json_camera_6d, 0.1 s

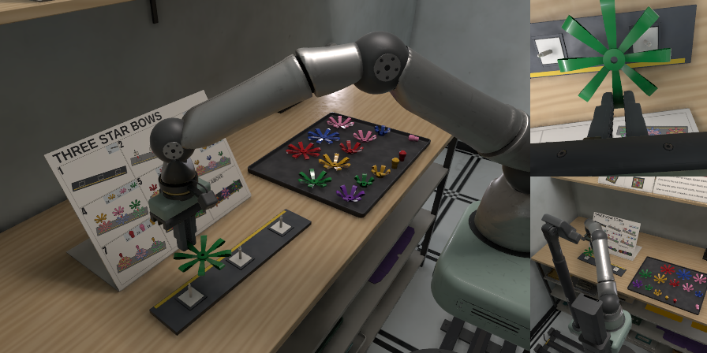R -155 128 841, 0 84 54, -66 41 -64, 11. Camera 1455, 0 -84 -53
{"arm": {"position": [-0.155, 0.128, 0.841], "rotation": [0.754, 0.353, -0.553, -0.656, 0.406, -0.636], "gripper": 0.011}}

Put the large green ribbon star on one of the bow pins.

{"arm": {"position": [-0.173, 0.154, 0.821], "rotation": [0.763, 0.348, -0.545, -0.647, 0.409, -0.643], "gripper": 0.007}}
